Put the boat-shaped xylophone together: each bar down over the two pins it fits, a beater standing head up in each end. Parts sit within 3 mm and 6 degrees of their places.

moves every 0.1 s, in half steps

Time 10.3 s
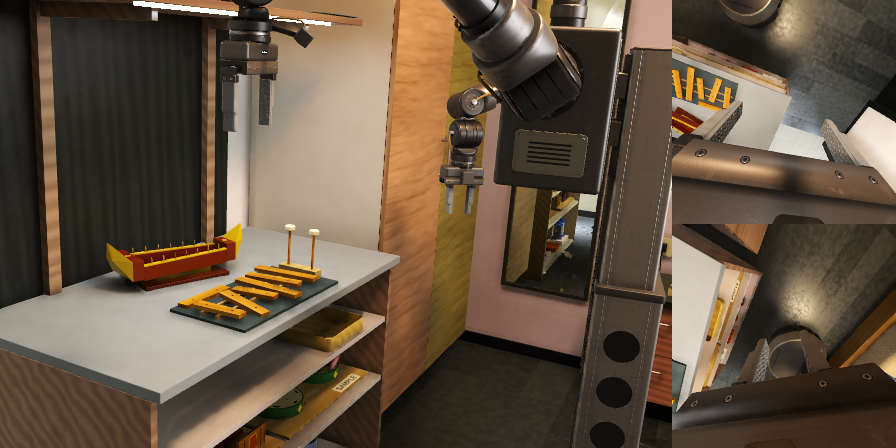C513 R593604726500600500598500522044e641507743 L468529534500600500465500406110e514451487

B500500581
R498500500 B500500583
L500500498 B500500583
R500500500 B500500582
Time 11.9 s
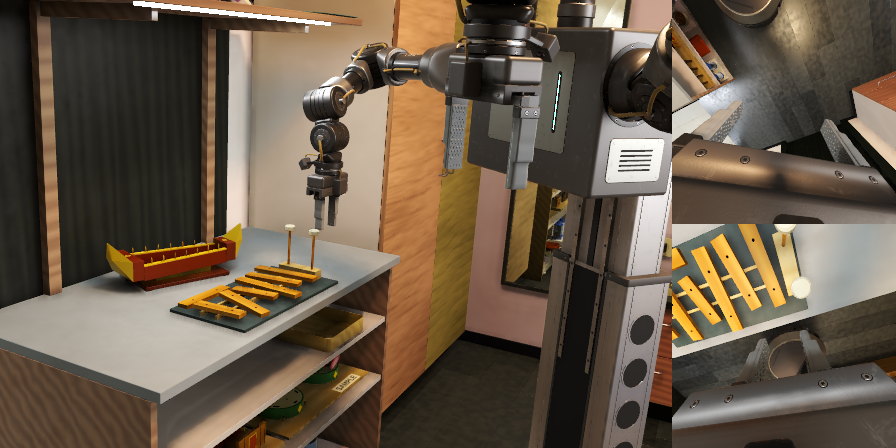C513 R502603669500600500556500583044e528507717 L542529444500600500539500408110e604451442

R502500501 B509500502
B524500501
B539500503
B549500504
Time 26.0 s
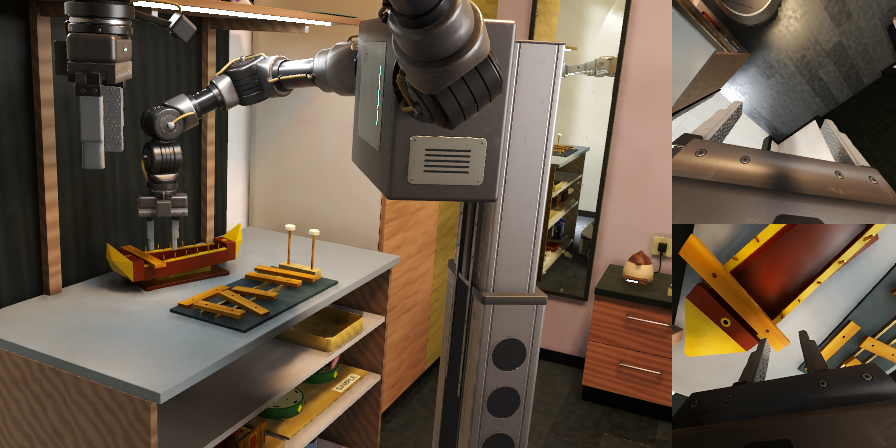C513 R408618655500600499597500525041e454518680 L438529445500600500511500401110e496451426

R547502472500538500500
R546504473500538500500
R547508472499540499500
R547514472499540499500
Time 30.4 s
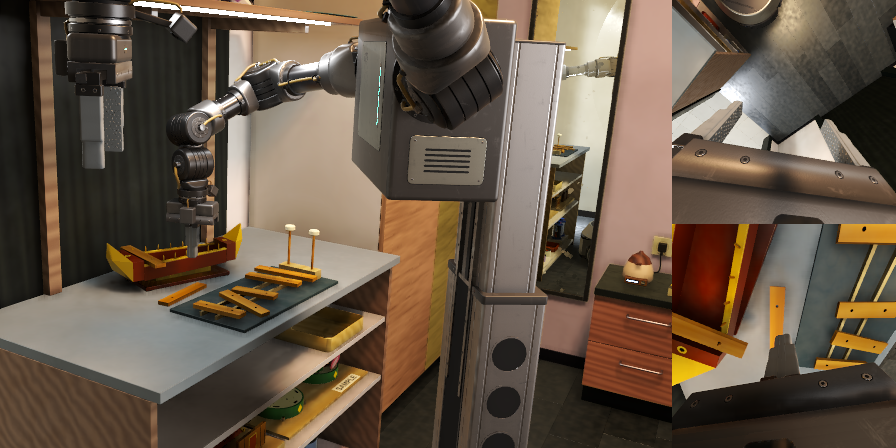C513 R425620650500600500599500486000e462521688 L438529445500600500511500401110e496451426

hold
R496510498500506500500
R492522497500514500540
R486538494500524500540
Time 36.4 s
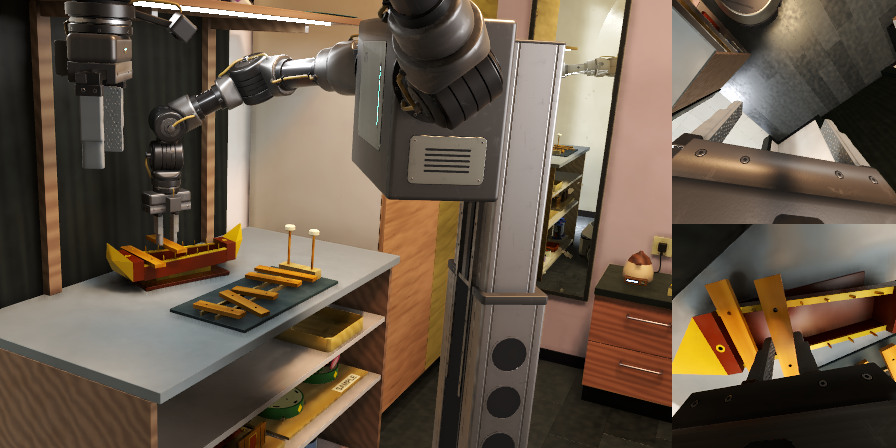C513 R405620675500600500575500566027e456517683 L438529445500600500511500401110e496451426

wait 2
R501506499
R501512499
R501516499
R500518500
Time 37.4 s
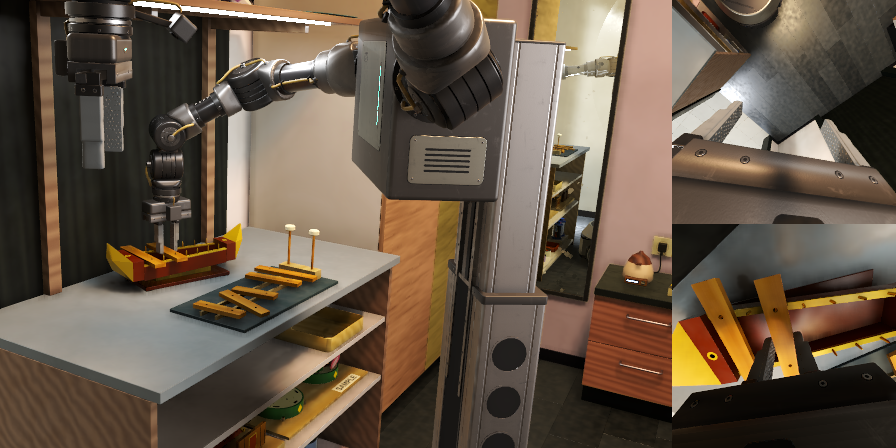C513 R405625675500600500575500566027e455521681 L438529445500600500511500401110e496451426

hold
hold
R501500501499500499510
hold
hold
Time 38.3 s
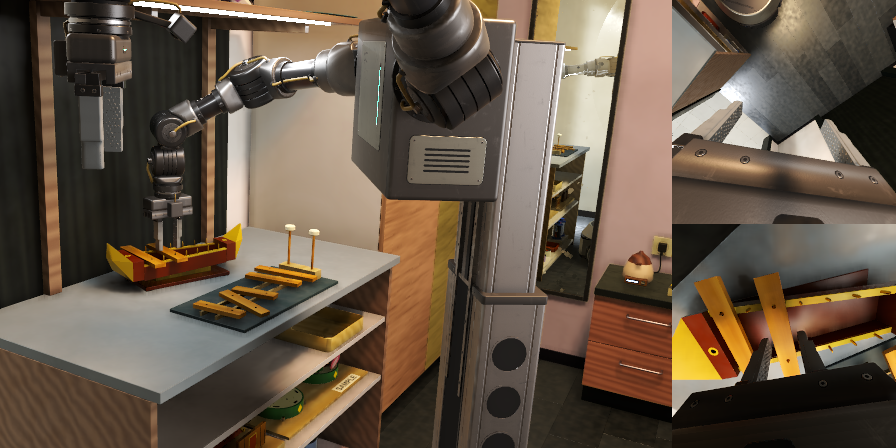C513 R406622675500600500575500567037e456519683 L438529445500600500511500401110e496451426

R570464492500486500500
R598476490500480500500
R612492488500478500500
R614508486499478499500
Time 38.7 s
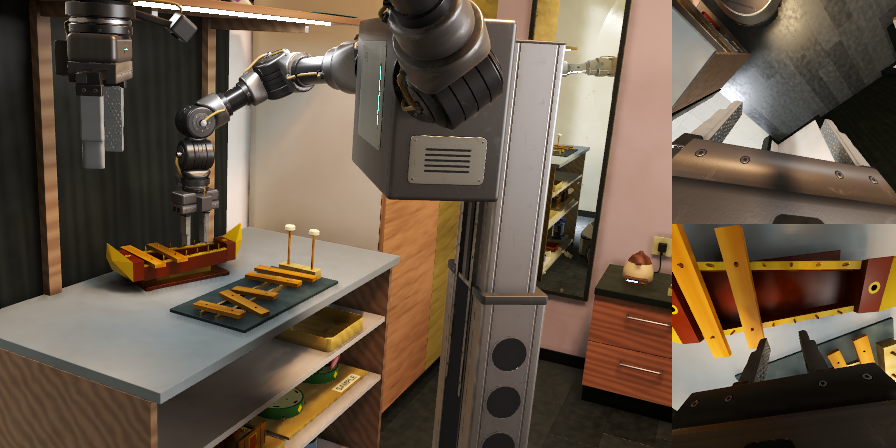C513 R425618673499600500565500576041e469515695 L438529445500600500511500401110e496451426

R614518486499478499500
R612522488499478499500
R612524488500478500500
R612526488500478500500
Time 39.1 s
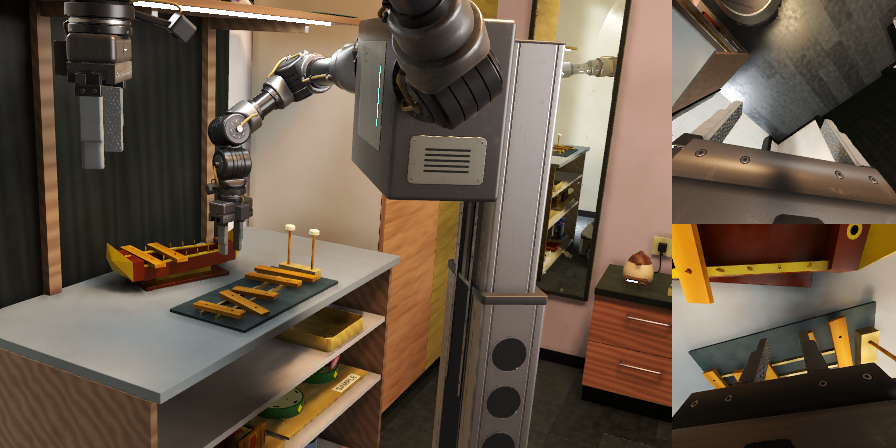C513 R447623670500600500553500585041e482516703 L438529445500600500511500401110e496451426

R611526486500478500500e549502523
R605524486499478499500
R594522488499480499500
R572522492500486500500
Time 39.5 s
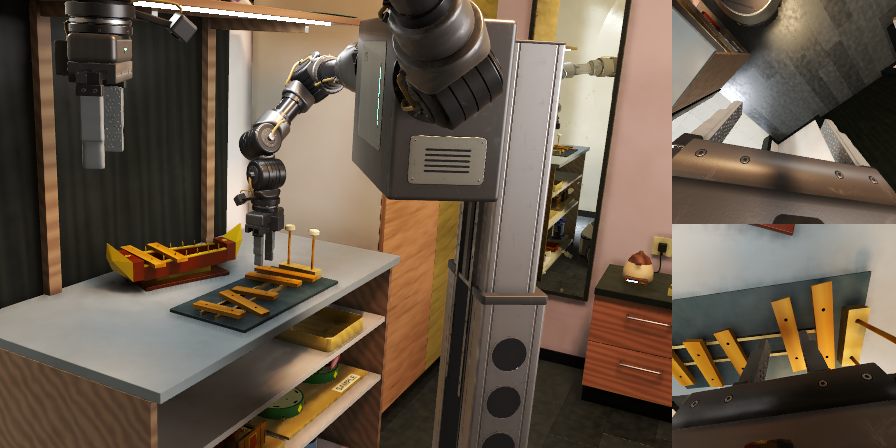C513 R467628668500600500540500592041e491516707 L438529445500600500511500401110e496451426

R545524496500492500500
R520520498
R507510499
hold
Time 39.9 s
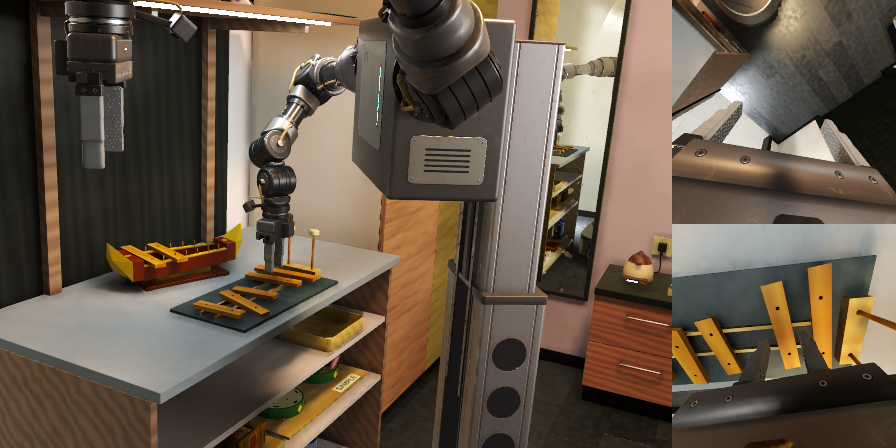C513 R472631668500600500538500592041e493518707 L438529445500600500511500401110e496451426

R500500500
hold
hold
hold
R497512500500498500500
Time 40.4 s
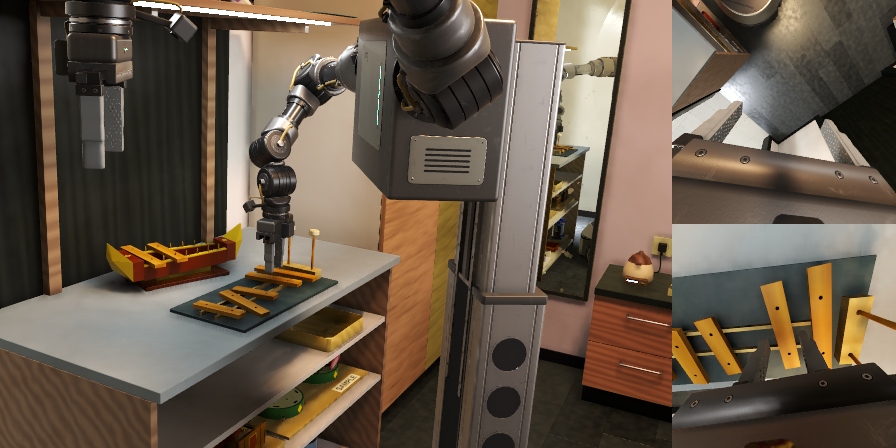C513 R472631668500600500538500592041e493518707 L438529445500600500511500401110e496451426

R497526500
R499530499
R500526500
R500518500
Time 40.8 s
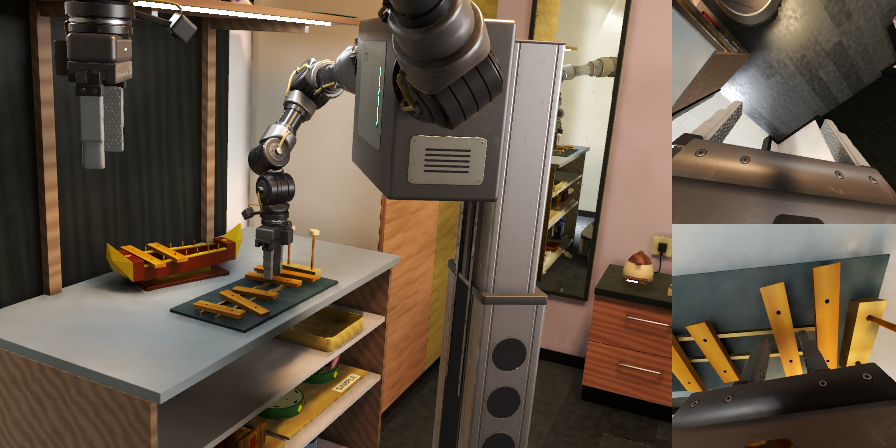C513 R471636668500600500537500593041e490520706 L438529445500600500511500401110e496451426

R501510501
R500504500
hold
hold
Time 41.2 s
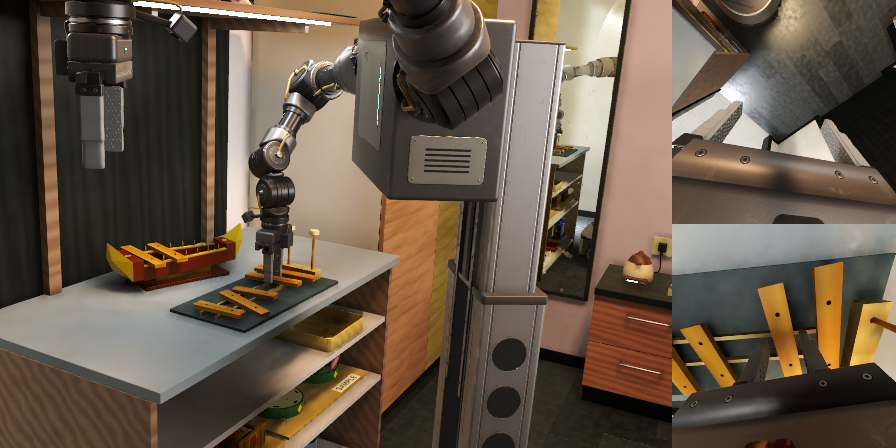C513 R471637668500600500537500593041e490521706 L438529445500600500511500401110e496451426

R500500500499500501460
hold
R501500499500500500500
hold
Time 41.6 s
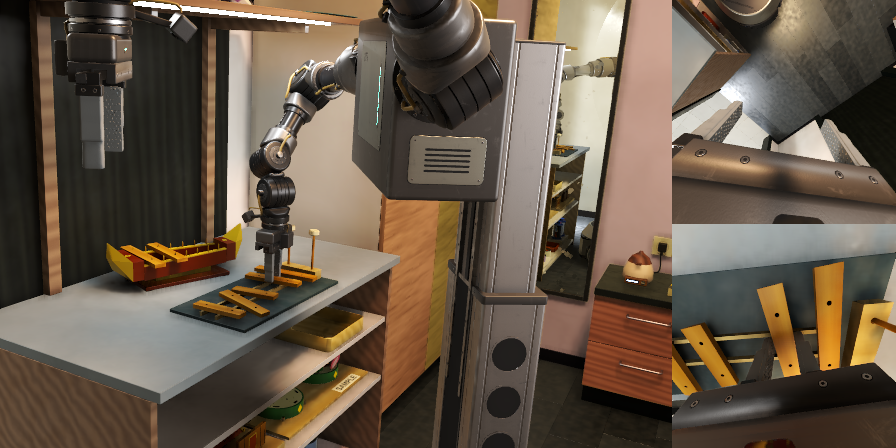C513 R471637668500600500537500593028e490521706 L438529445500600500511500401110e496451426

hold
hold
R500496500
R500478500
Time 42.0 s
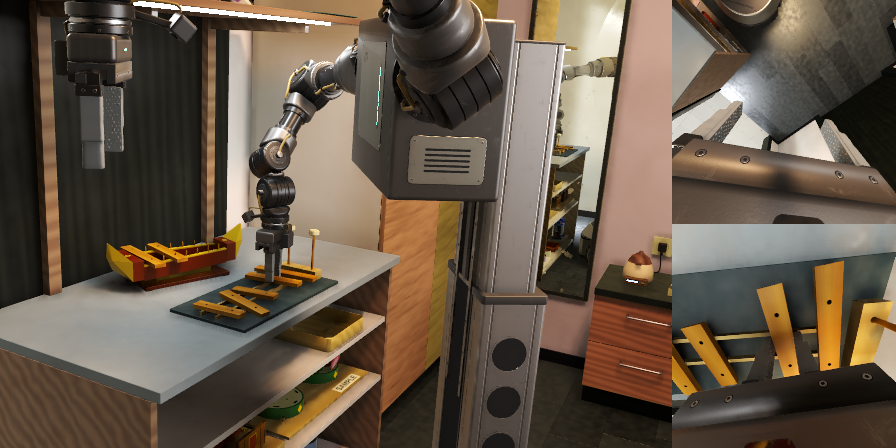C513 R471637668500600500537500593027e490521706 L438529445500600500511500401110e496451426

R496458501
R470440506500506500500
R443434513500514500500
R416438519500520500500
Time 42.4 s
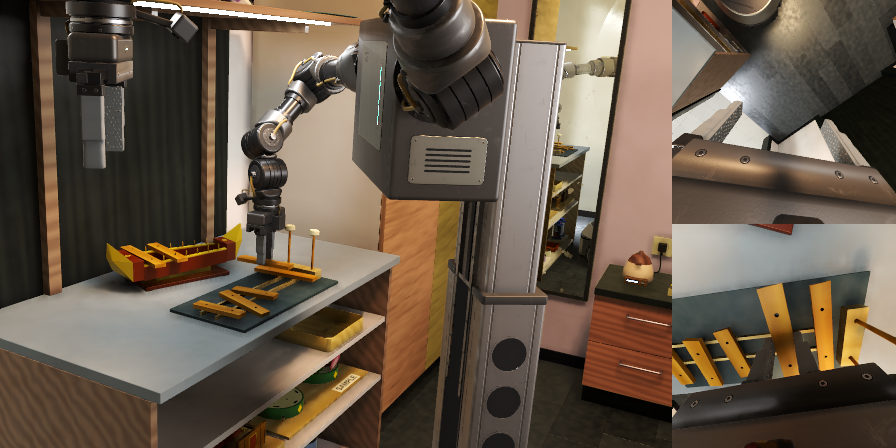C513 R464625669499600500543501590027e493516707 L438529445500600500511500401110e496451426

R402448521501522499500e466478491
R392460522501522499500e448484480
R390468524501524499500e444490476
R392480525500524500500e444496473
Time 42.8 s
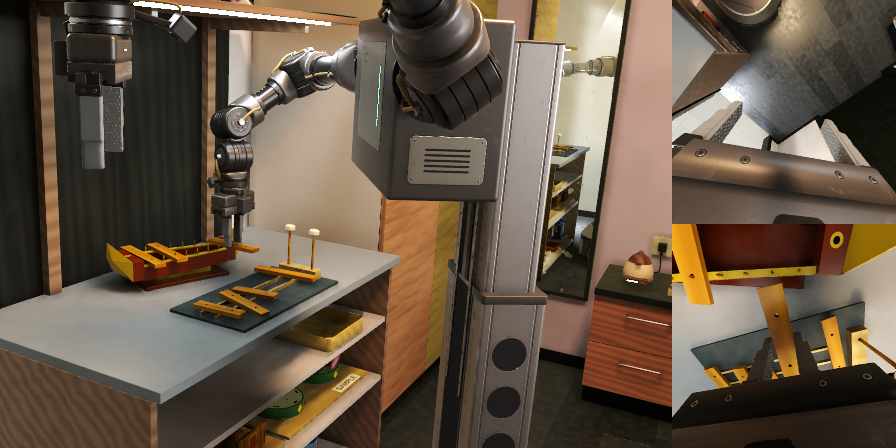C513 R443618674500600500557500582027e484513704 L438529445500600500511500401110e496451426

R389488525500526500500e433498464
R388496524501526501500
R389500522501524501500
R399504521501522501500
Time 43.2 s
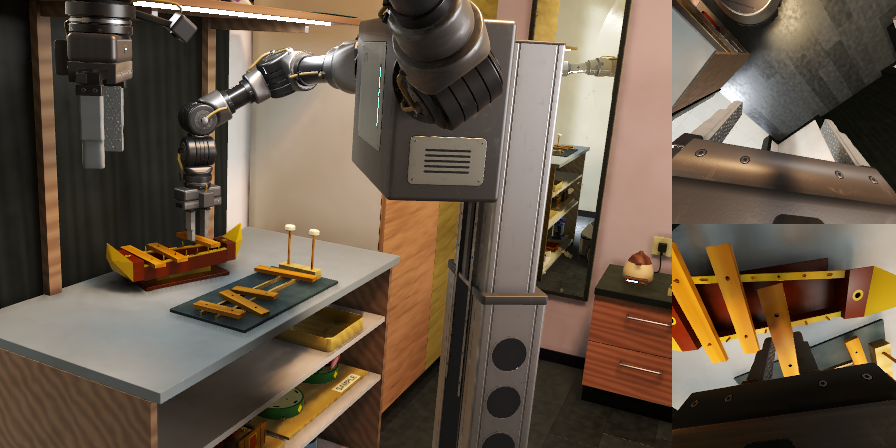C513 R421617679500600500570500571027e471514696 L438529445500600500511500401110e496451426

R419506519500518500500
R446512513501512501500
R473516506501506501500
R491514503
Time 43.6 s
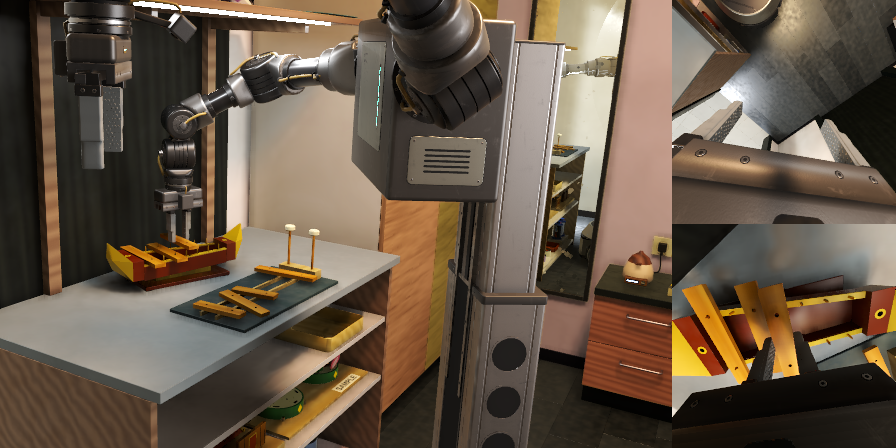C513 R411619681500600500575500566027e462517689 L438529445500600500511500401110e496451426

hold
hold
hold
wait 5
R499502501
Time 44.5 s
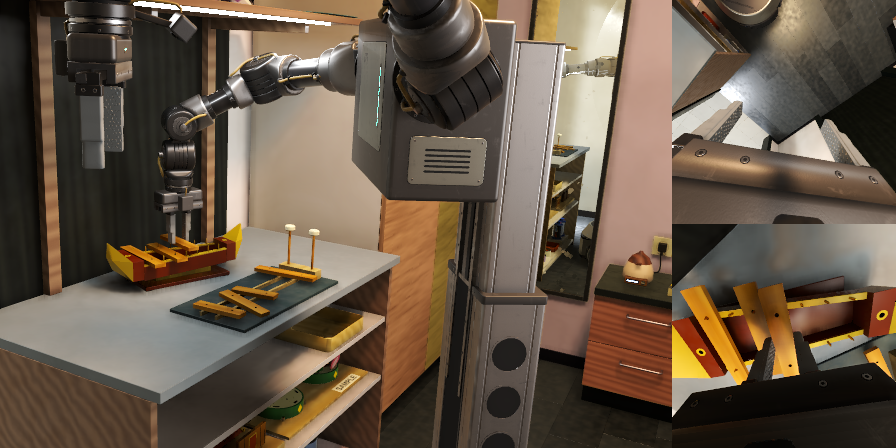C513 R411620681500600500575500566027e462517689 L438529445500600500511500401110e496451426

R497506503
R497510503
R499514501
R500516500
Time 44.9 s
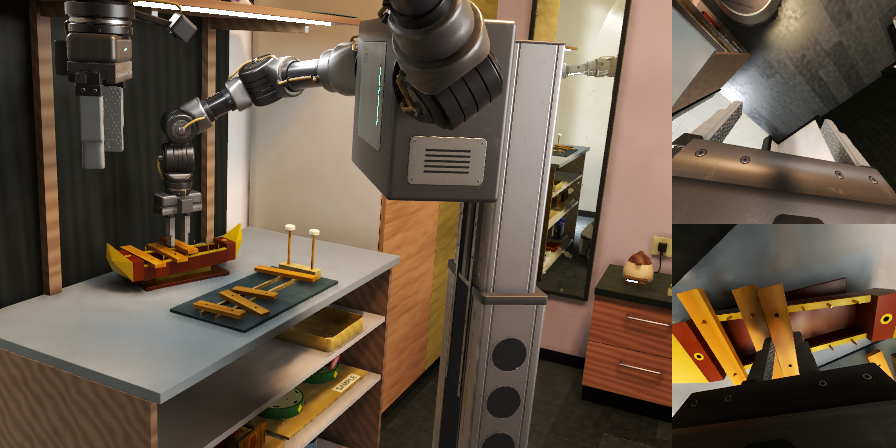C513 R411622681500600500575500566027e461518688 L438529445500600500511500401110e496451426

R500514500
R501508499
hold
R500500500
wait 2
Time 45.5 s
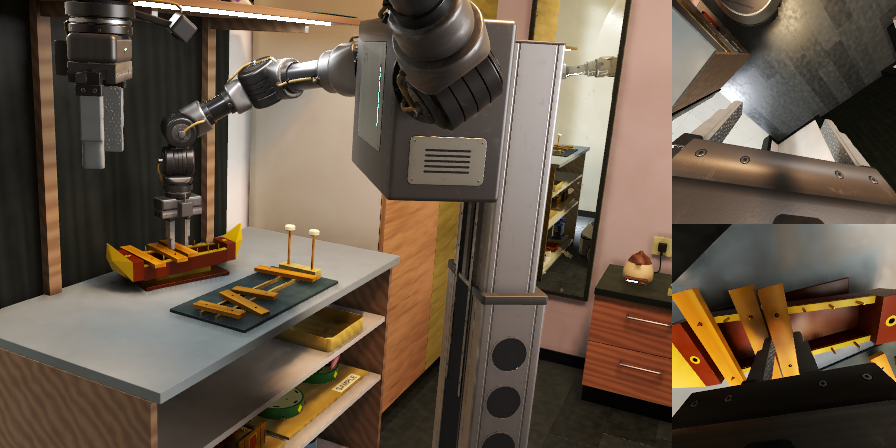C513 R411624681500600500575500566027e461520687 L438529445500600500511500401110e496451426

R500500500500500500510
hold
hold
hold
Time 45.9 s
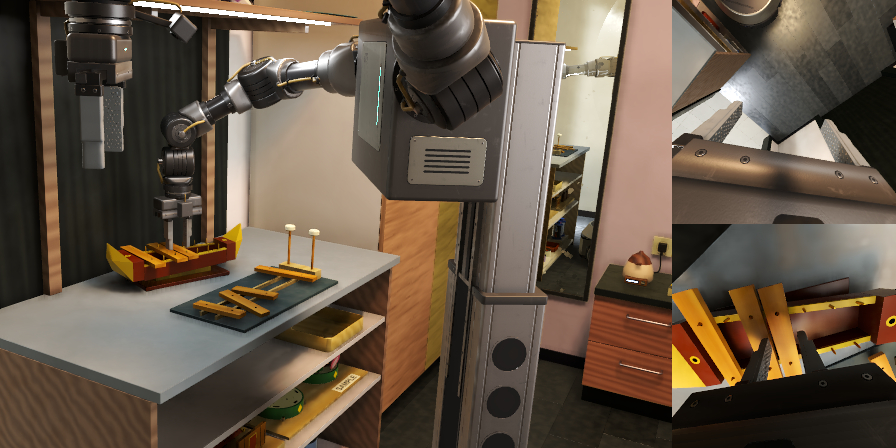C513 R411624681500600500575500566037e461520687 L438529445500600500511500401110e496451426

R504488496
R509470489
R526464470500498503504
R550472442501494504500
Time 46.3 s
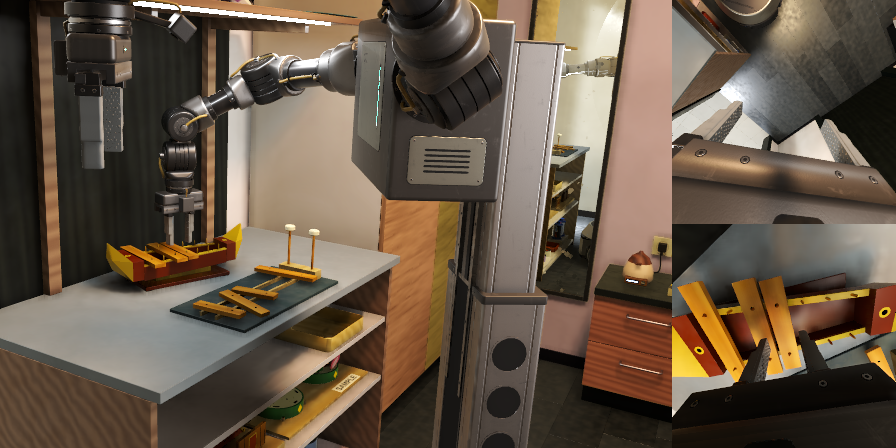C513 R412620679499600500575501566041e463517690 L438529445500600500511500401110e496451426

R570488420504492504500
R575502410504490504500e521498516
R575514410501490504500e507504504
R576520409501490504500
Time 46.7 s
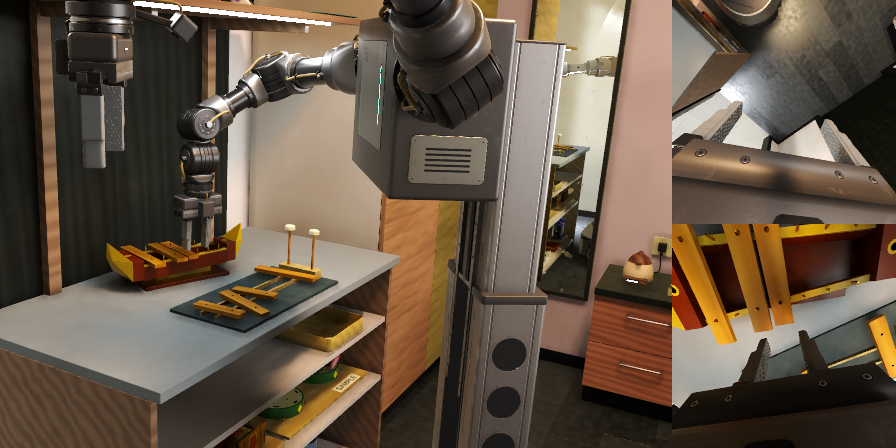C513 R426619662495600502571501571041e468516694 L438529445500600500511500401110e496450426

R576522409501490504500
R576522409503490506500
R573522411503490506500
R573522411501490504500
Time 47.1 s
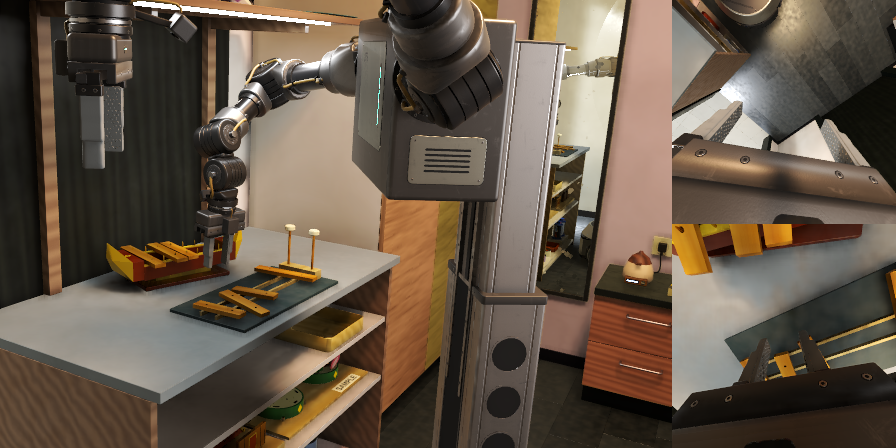C513 R441623644491600504566503575041e465521690 L438529445500600500511500401110e496451426

R572522413501492504500e455538446
R566520421501492504500
R553522436503494503500
R531524463501496501500
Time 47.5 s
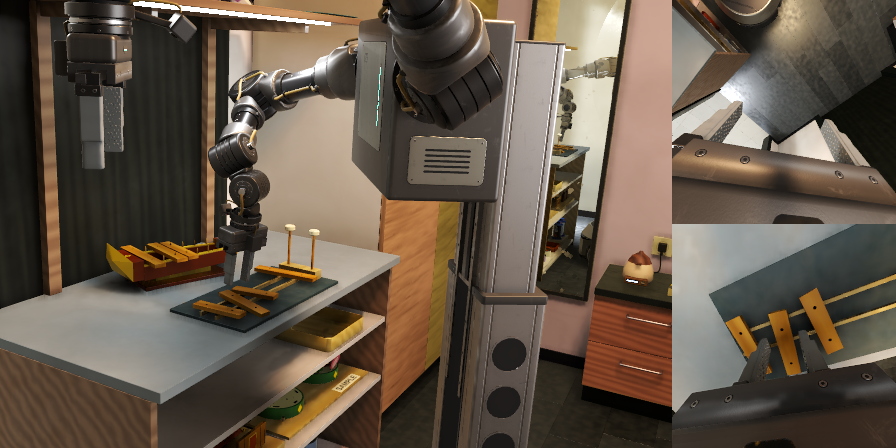C513 R454628629488599505561504579041e456529680 L438529445500600500511500401110e496451426

R516522482
hold
hold
hold
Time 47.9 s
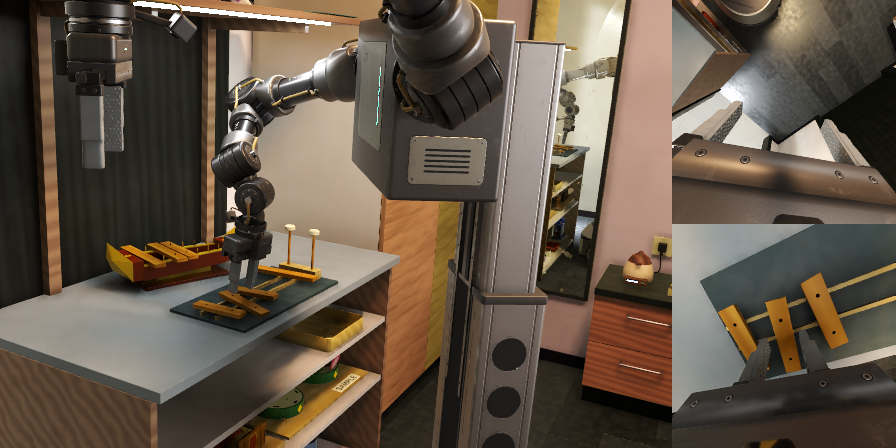C513 R456631626488599505561504579041e455532677 L438529445500600500511500401110e496451426

hold
hold
R497512500
R496526501
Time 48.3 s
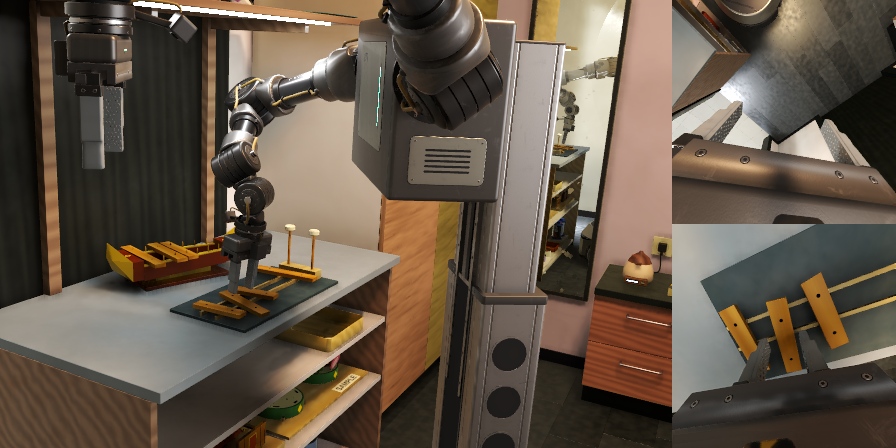C513 R456631626488599505561504579041e455532677 L438529445500600500511500401110e496451426

R497530503
R497526503
R499516501
R500510500
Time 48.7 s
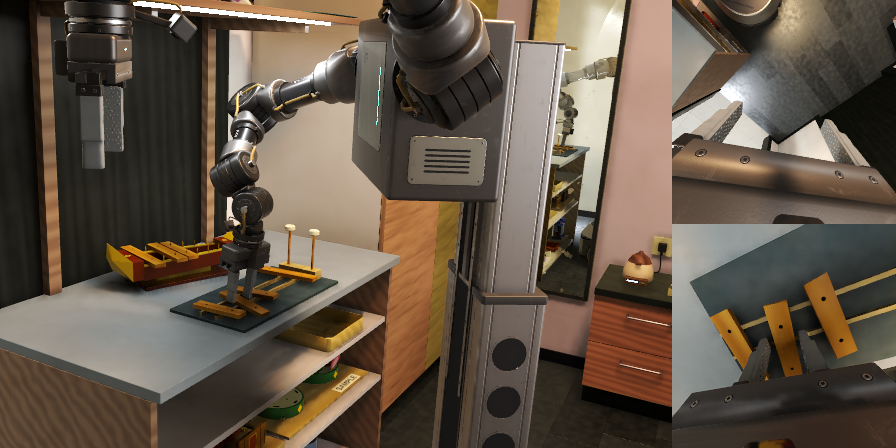C513 R455636627488599505561504579041e457536677 L438529445500600500511500401110e496451426

R500504500
hold
hold
R500500500501500501460
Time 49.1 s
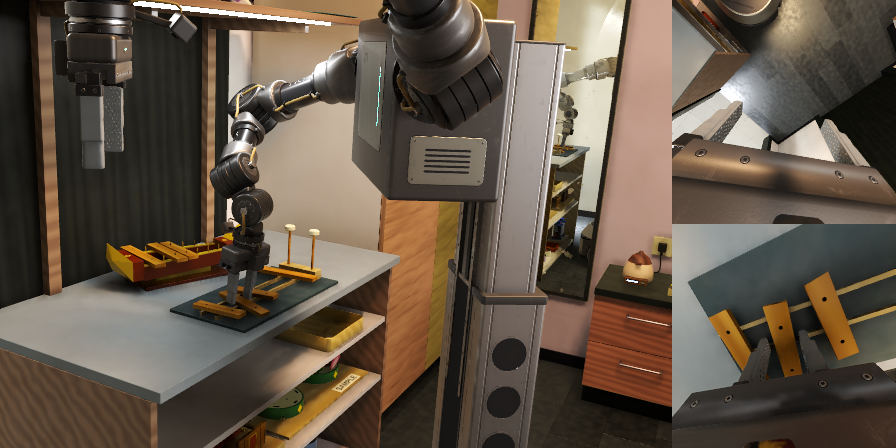C513 R455637627488599505561504579041e457536677 L438529445500600500511500401110e496451426

hold
hold
hold
hold
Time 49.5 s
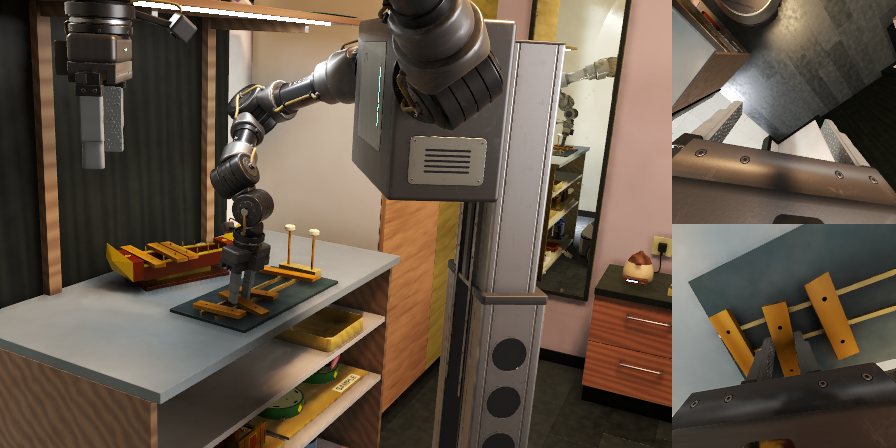C513 R455637627487599506561503579028e457536677 L438529445500600500511500401110e496451426

hold
R500496500
R500478500
R497458506
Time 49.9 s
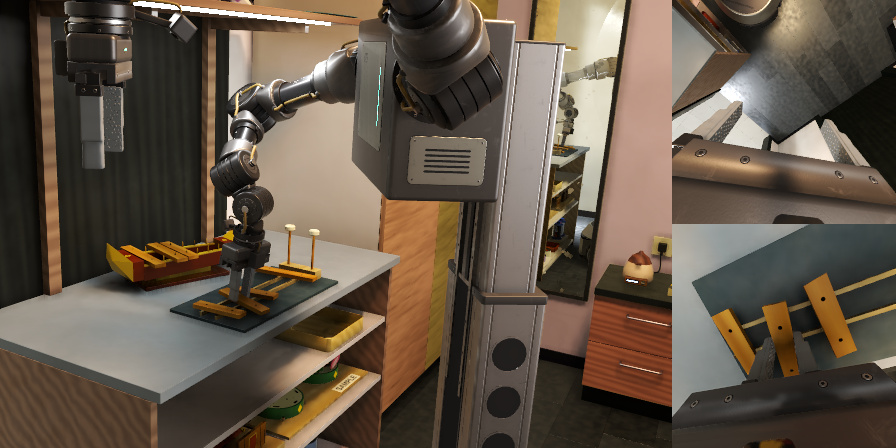C513 R455634627487599505561504579027e456535677 L438529445500600500511500401110e496451426

R482442528499502499500
R466440554499506496500
R451448576497508494500e542434565
R442458588497508494500e548440562
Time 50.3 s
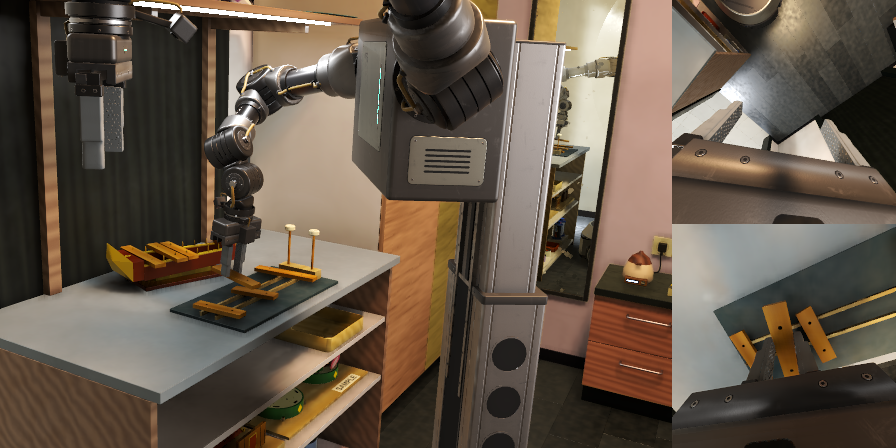C513 R448624638490599505564503577027e461525686 L438529445500600500511500401110e496451426

R438464594497508494500
R438466594499508496500
R439470593499508496500
R438474594497510497500
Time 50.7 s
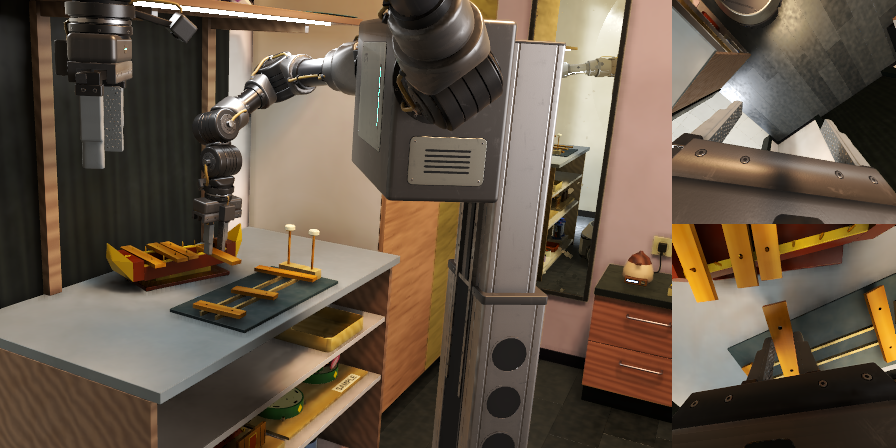C513 R436617657494600503568502573027e470516695 L438529445500600500511500401110e496451426

R439484596497510494500
R438494594497508494500
R438502594497508494500e492492494
R438506594497508497500e483496488
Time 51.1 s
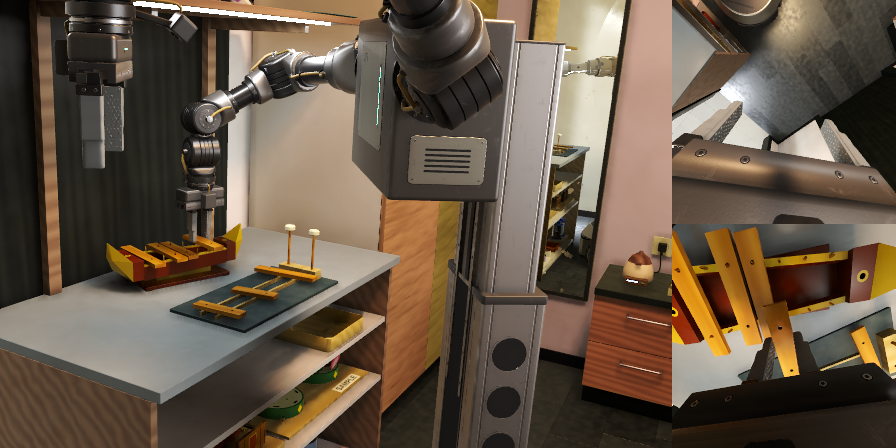C513 R423616676498600501572501569027e472514697 L438529445500600500511500401110e496451426

R442506588499508499500
R453510572500508497500
R469514546
R485518525
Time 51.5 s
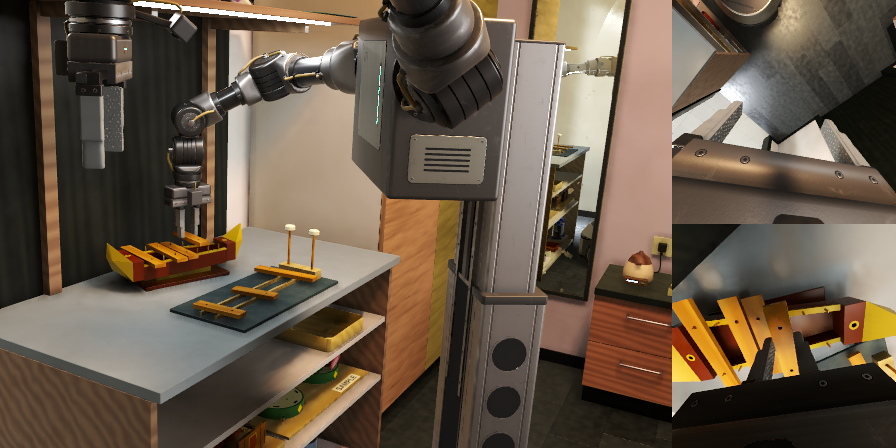C513 R415619689500600500575500566027e467516693 L438529445500600500511500401110e496450426

R497514508
hold
hold
hold
hold
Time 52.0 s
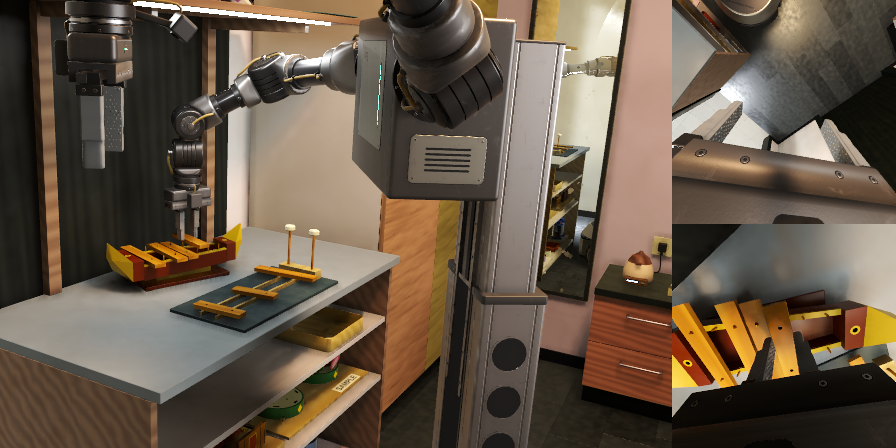C513 R415620689500600500575500566027e466517692 L438529445500600500511500401110e496450426

hold
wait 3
R500504500497502500500
R497508500
R499512501
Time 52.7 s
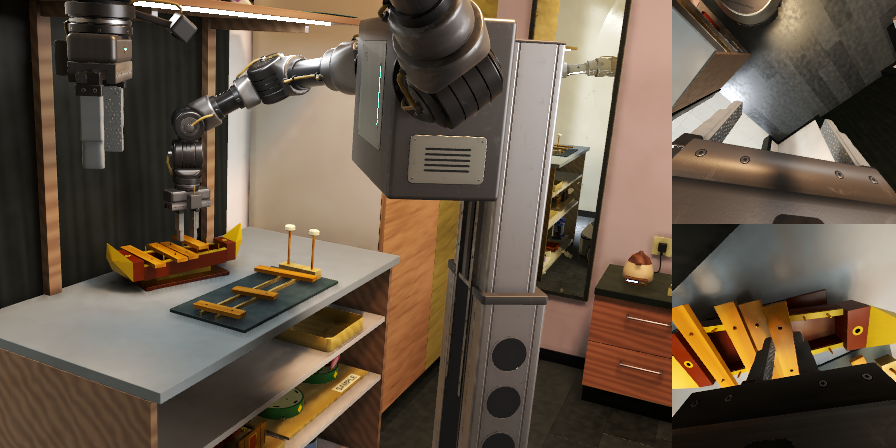C513 R414621689500600499576501565027e466517692 L438529445500600500511500401110e496450426

R500514500
R501514499
R500512500
R500508500
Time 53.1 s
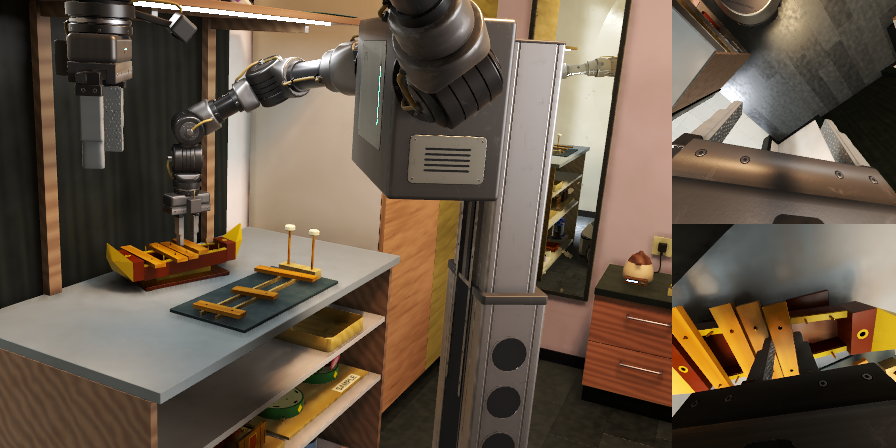C513 R415624689500600499576501565027e465519691 L438529445500600500511500401110e496450426

hold
hold
hold
R500500500500500500510
hold
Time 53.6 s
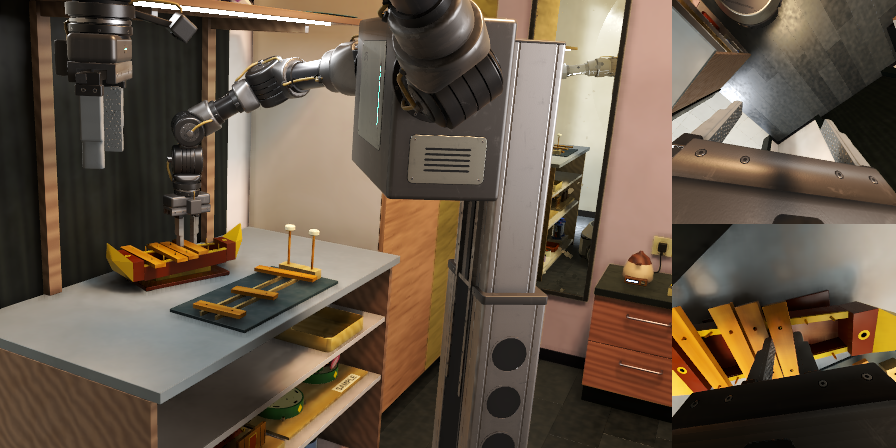C513 R415624689500600499576501565034e465519691 L438529445500600500511500401110e496450426

hold
hold
R503490497
R506472489500498500500
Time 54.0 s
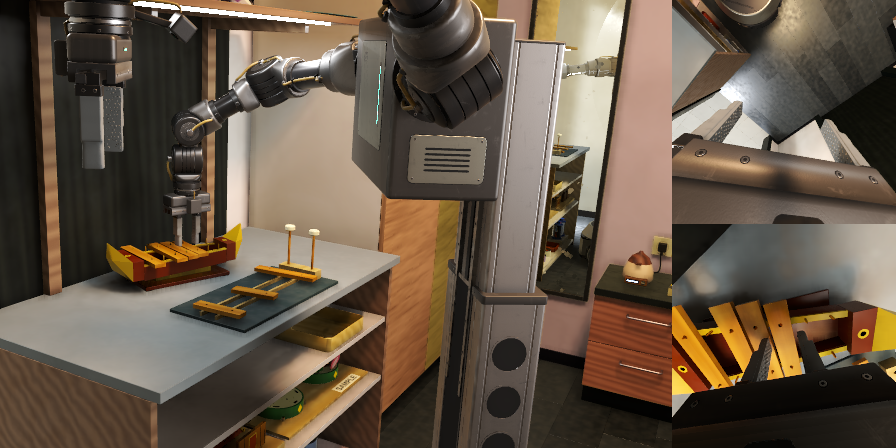C513 R415623689500600499576501565037e465519691 L438529445500600500511500401110e496450426

R515464464500494500504
R529470429500490500500
R541486404500486500500
R544496395500484500500e497494500
